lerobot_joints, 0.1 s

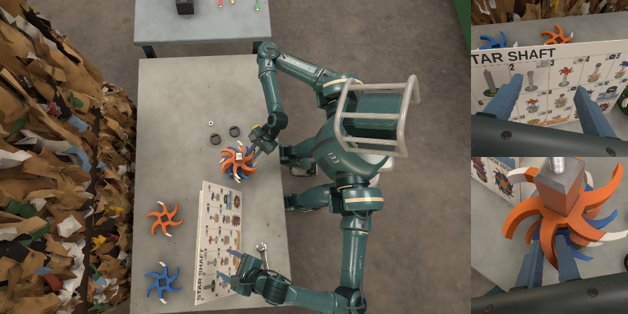R joints 87 36 -82 132 -116 76 57, 391 -15 146, 43 38 -82, 67 -75 0, 17. L joints 102 79 -72 97 -80 73 -4, 511 395 317, 65 -30 -70, -42 -91 0, 66. Torso joints 279. Base. Camera 487 308 1332, -2 -26 -97, -100 4 1
{"right_j1.pos": 87.2, "right_j2.pos": 35.6, "right_j3.pos": -82.3, "right_j4.pos": 131.7, "right_j5.pos": -116.4, "right_j6.pos": 75.5, "right_j7.pos": 56.5, "right_grip.pos": 16, "left_j1.pos": 101.5, "left_j2.pos": 79.1, "left_j3.pos": -71.8, "left_j4.pos": 97.3, "left_j5.pos": -79.8, "left_j6.pos": 73.5, "left_j7.pos": -4.4, "left_grip.pos": 60, "t1.pos": 279.0, "forward.pos": 0.0, "left.pos": 0.0, "turn_left.pos": 0.0}

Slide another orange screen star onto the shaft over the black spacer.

{"right_j1.pos": 85.8, "right_j2.pos": 35.7, "right_j3.pos": -83.4, "right_j4.pos": 131.8, "right_j5.pos": -118.6, "right_j6.pos": 74.9, "right_j7.pos": 56.7, "right_grip.pos": 28, "left_j1.pos": 101.5, "left_j2.pos": 79.2, "left_j3.pos": -71.8, "left_j4.pos": 97.3, "left_j5.pos": -79.8, "left_j6.pos": 73.5, "left_j7.pos": -4.4, "left_grip.pos": 60, "t1.pos": 279.1, "forward.pos": -0.1, "left.pos": 0.0, "turn_left.pos": 0.0}
